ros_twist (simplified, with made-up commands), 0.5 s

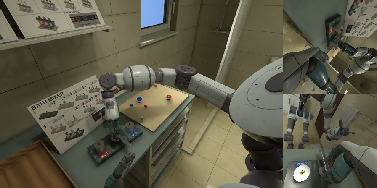R 709 81 919, 0 1 -100, -75 66 0, 43, tips 21 26 153, 34 89 155, 9 90 154. L 503 178 973, 7 -85 52, -45 44 78, 119, tips 21 14 152, 30 -130 154, 6 -130 154. Base. Camera 236 388 1504, 56 -61 -56, -75 -67 -1

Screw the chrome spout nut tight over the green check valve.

right_twist: {linear: {x: 0.005, y: 0.001, z: 0.000}, angular: {x: 0.01, y: 0.01, z: 1.70}}
right_gripper: {position: 0.042}
right_thumb: {thumb_x: 0.000, thumb_y: 0.000, thumb_z: 0.000}
right_index: {index_x: 0.000, index_y: 0.000, index_z: 0.000}
right_middle: {middle_x: 0.002, middle_y: 0.001, middle_z: 0.000}
left_twist: {linear: {x: 0.000, y: 0.000, z: 0.000}, angular: {x: 0.00, y: 0.00, z: 0.00}}
left_gripper: {position: 0.119}
left_thumb: {thumb_x: 0.000, thumb_y: 0.000, thumb_z: 0.000}
left_index: {index_x: 0.000, index_y: 0.000, index_z: 0.000}
left_middle: {middle_x: 0.000, middle_y: 0.000, middle_z: 0.000}
cmd_vel: {linear: {x: 0.000, y: 0.000}, angular: {z: 0.000}}
